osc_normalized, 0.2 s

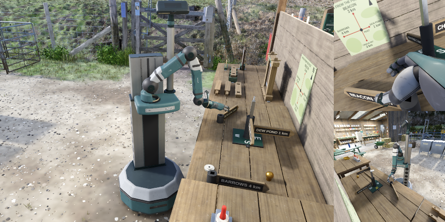R 95 565 113, -48 73 -48, 83 55 0, 60, tips 15 9 125, 21 84 126, 4 85 126. Base. Camera 1654 -299 931, -87 23 -44, 25 97 1

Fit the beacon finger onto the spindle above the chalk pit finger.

[-0.007, -0.002, -0.151, 0.000, 0.000, 0.000, -0.26, 0.000, 0.000, 0.000, 0.000, 0.000, 0.000, 0.000, 0.000, 0.000, 0.000, 0.000, 0.000]
